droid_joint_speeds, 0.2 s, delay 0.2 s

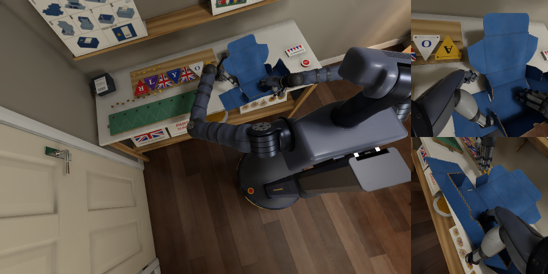R joints 56 35 -92 108 25 -51 53, 471 -27 764, 5 2 -100, 79 61 5, 96, tips 16 -8 123, 21 106 124, 4 106 125, -12 107 122, -28 104 103. L joints 43 45 -46 88 78 -68 54, 554 182 850, -33 -66 -67, -86 -8 50, 96, tips 15 8 123, 21 -108 122, 4 -109 123, -13 -111 119, -28 -109 99. Torso joints 678. Base. Camera -86 407 1806, 33 2 -94, -24 -97 -10

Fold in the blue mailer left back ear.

[0.00, 0.00, 0.00, 0.01, 0.00, -0.01, 0.00, 0.12, 0.000, 0.000, 0.000, 0.000, 0.000, 0.000, 0.000, 0.000, 0.000, 0.000, 0.000, 0.000, 0.000, 0.000, 0.000, 0.01, -0.11, -0.04, 0.08, -0.16, 0.02, 0.22, 0.00, -0.001, -0.010, 0.006, 0.000, 0.014, 0.011, 0.000, 0.000, 0.000, 0.000, 0.000, 0.000, 0.000, 0.000, 0.000, 0.000, 0.000, 0.000, 0.00]
